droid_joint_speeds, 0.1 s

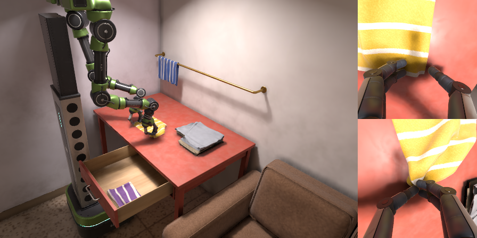R joints 7 -14 91 -1 -98 -7, 356 -250 815, 32 2 -95, 95 -2 32, 0, tips 0 -5 142, 12 6 144, -12 9 145. L joints -37 6 69 26 -101 44, 340 -25 810, 5 0 -100, -99 -15 -5, 44, tips 0 31 146, 12 -30 146, -12 -30 147. Torso joints 792. Base. Camera -394 -1556 1747, 53 70 -47, 81 -58 4

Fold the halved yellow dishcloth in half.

[0.00, 0.00, 0.00, 0.00, 0.00, 0.00, 1.00, 0.000, 0.000, 0.000, 0.000, 0.000, 0.000, 0.000, 0.000, 0.000, 0.08, 0.06, -0.19, 0.06, 0.05, -0.15, 0.65, 0.000, 0.000, 0.000, 0.000, 0.000, 0.000, 0.000, 0.000, 0.000, 0.000, 0.000, 0.000, 0.00]
